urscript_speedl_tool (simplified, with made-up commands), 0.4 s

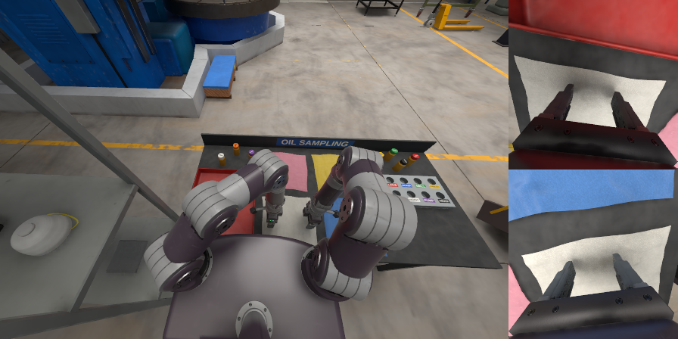R 271 844 281, 0 100 0, -6 0 -100, 70. L 80 843 286, -1 100 0, 6 0 100, 70. Base. Camera 877, 0 82 57, 100 0 0

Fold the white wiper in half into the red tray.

right: speedl(in_tool([-0.002, 0.001, 0.024, 0.00, 0.00, 0.00]), a=5)
right: rq_move(65)
left: speedl(in_tool([0.001, 0.002, 0.025, 0.01, -0.01, 0.00]), a=5)
left: rq_move(65)
set_base([0.000, 0.000, 0.000])
